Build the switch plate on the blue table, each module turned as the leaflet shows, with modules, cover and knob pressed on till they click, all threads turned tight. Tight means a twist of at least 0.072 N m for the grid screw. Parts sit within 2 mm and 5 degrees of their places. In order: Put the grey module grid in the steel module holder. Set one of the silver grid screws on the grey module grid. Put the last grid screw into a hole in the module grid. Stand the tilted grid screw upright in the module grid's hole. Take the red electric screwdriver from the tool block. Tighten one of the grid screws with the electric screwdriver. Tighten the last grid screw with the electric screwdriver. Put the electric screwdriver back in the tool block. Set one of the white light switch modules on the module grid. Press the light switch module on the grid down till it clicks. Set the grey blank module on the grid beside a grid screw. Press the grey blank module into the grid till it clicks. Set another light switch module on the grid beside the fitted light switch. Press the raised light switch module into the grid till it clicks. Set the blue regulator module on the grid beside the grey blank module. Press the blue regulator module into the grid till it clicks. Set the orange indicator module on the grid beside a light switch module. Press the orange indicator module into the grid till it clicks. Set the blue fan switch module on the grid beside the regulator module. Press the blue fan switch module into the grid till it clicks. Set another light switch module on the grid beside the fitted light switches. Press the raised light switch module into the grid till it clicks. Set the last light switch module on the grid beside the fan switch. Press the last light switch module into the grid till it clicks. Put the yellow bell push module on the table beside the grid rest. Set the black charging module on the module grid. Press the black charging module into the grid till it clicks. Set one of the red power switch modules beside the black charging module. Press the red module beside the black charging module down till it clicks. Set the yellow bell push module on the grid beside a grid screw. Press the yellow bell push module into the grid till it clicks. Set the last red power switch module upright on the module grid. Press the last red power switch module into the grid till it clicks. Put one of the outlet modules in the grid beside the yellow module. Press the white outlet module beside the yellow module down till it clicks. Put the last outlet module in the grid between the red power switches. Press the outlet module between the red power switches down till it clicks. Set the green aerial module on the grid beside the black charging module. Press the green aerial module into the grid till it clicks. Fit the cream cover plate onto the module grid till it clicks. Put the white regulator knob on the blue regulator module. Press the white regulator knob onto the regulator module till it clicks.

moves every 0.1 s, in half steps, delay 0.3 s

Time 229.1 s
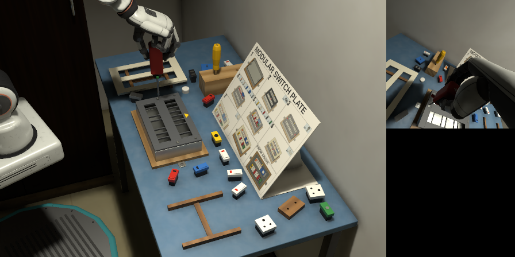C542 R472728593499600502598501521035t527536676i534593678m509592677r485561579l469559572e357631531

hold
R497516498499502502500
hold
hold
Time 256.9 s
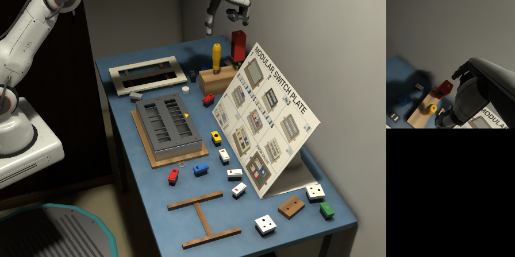C542 R532723629498600502590501545076t521501677i521635679m508561605r486557594l470555585e413654561

R500494527495500496500t500511500i500489500
R502496531494500495500t500510500i500490500
R504496532492500494500t500509500i500489500
R504508532494500495500t500509500i500489500
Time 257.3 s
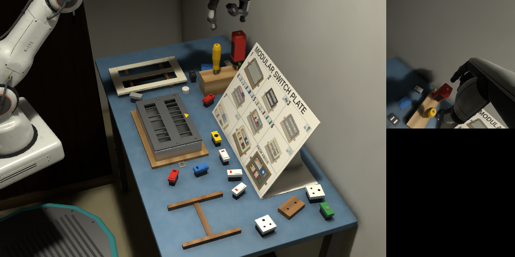C542 R532721633500600499590501544054t521516677i521620678m508561605r486557594l470555585e414656563

R503522534495502494500t500509500i500488500
R503534537493502493500t500509500i500487500
R505536538493500493500t500509500i500489500
R504536535495500494500t500503500i500493500
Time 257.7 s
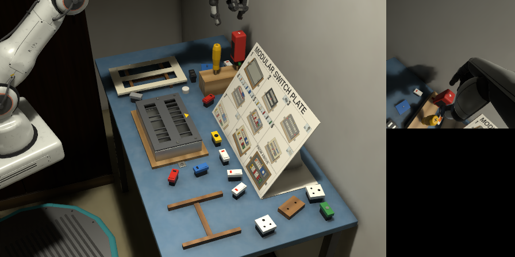C542 R534723640503600494590500543036t521527677i521607678m508561605r486557594l470555585e416661569

R503540530495500494500t500504500
R501544526494500495500t500502499i500495499
R501546523495502496500t501509498i501490498m500501497r500500497l500500497
R502546521498502496500t500501500i500498500m500501500r499500500l501500500
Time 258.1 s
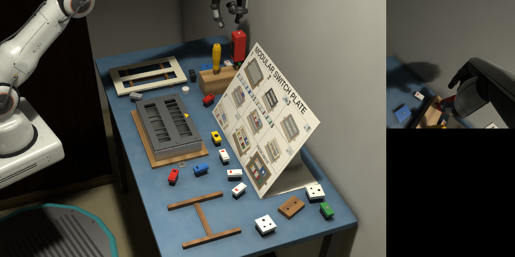C542 R535732648508599489590498543024t521534677i522597679m509561605r486557594l470555585e418667575

R501546518498500496500i499503500r500500501
R502548514498500496500t499497501r500500502
R500552510498500496500m500500501
R500550507
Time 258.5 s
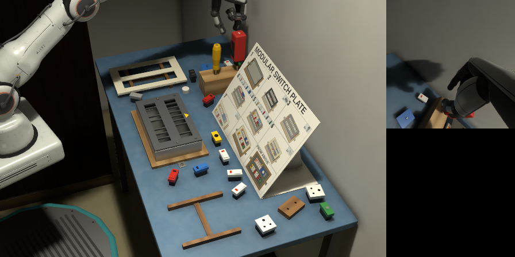C542 R536742653510598485591497542019t522538676i522594678m509562604r486557593l470555584e420673579

R500550507498500499500
R501550506498500499500
R499550504
R499548502
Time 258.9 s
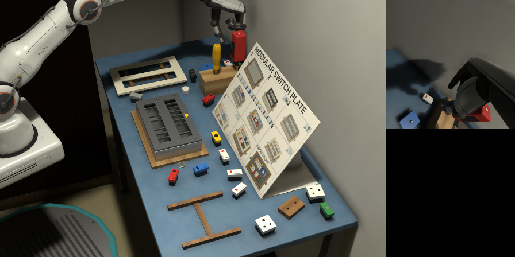C542 R536754655511598484591497542021t521537677i522596678m509562605r486557594l470555585e421677582

R499548502500500497500
R500546500
R500540500
R498534499
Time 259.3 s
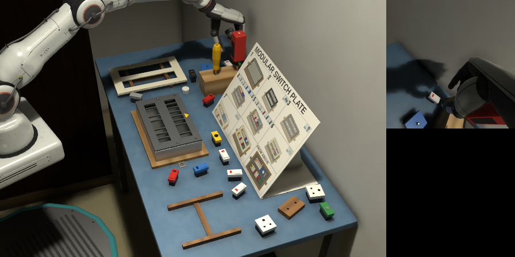C542 R536765656512598483591497542021t521537677i522596678m509562605r486557594l470555585e422681584

R498524499
R498516499
R500516497
R500514497
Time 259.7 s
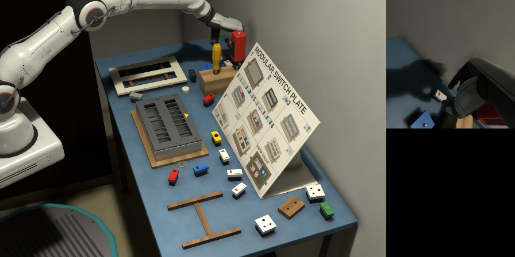C542 R536773656512598483591496542021t521537677i522596678m509562605r486557594l470555585e423684585

hold
hold
R498496499
hold
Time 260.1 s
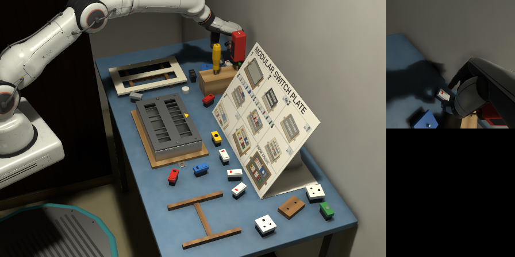C542 R536776656512598483591496542021t521537677i522596678m509562605r486557594l470555585e423685585

R498504499t500505500i500496500
R498512499
R497520498t500505500
R498518499t500504500i500496500
R500512497t500504500m499500500
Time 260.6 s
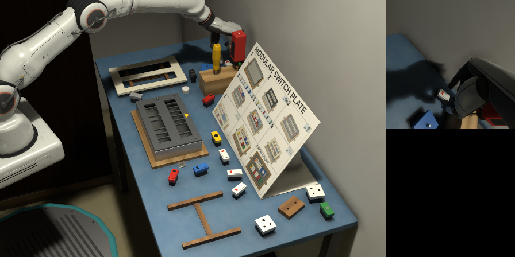C542 R536777656512598483591496542018t521539677i522594678m509562605r486557594l470555585e423686585

Rt500504500i501496500
Rt500504500i501496500
Rt500504500i501496500
Rt499504500i500496500
